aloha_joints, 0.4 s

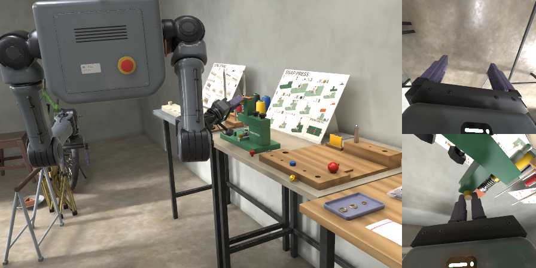R joints -32 -5 1 125 56 16 -52, 307 -479 991, 47 -85 25, 68 17 -71, 16. L joints 7 0 -4 95 3 -102 2, 469 221 760, 0 0 -100, 0 100 0, 94. Torso joints 417. Base. Camera -1126 -71 1268, 95 -16 -26, -19 -98 -7
[0.114, 0.000, -0.075, 1.658, 0.045, -1.772, 0.030, 1.00, -0.562, -0.082, 0.019, 2.189, 0.985, 0.274, -0.904, 0.17, 0.417, 0.000, 0.000, 0.000]

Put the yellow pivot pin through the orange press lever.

[0.115, 0.000, -0.076, 1.657, 0.045, -1.772, 0.031, 1.00, -0.551, -0.066, 0.046, 2.179, 0.976, 0.249, -0.891, 0.00, 0.417, 0.000, 0.000, 0.000]
